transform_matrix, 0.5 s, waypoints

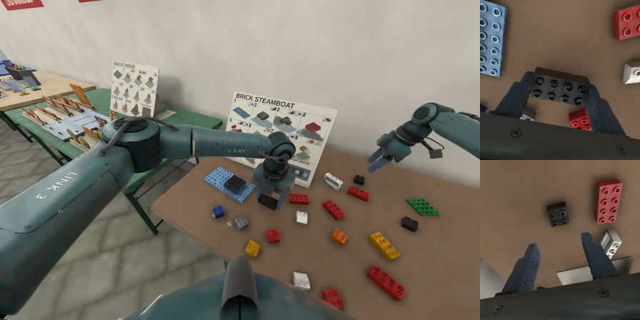R 557 -487 866, 13 21 -97, -84 54 0, 53. L 430 -95 825, 0 0 -100, -54 -84 0, 63. Base. Head 0 40. Camera 114 0 1259, 77 0 -64, 0 -100 0
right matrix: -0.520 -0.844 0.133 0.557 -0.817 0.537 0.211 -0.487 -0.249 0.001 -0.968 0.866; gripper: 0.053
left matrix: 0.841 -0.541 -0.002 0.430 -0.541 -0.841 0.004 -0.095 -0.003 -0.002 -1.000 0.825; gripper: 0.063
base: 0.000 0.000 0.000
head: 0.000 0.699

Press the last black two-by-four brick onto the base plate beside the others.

right matrix: -0.520 -0.844 0.132 0.557 -0.817 0.537 0.210 -0.487 -0.248 0.001 -0.969 0.866
left matrix: 0.993 0.119 -0.013 0.490 0.119 -0.993 0.002 -0.024 -0.012 -0.003 -1.000 0.839; gripper: 0.052
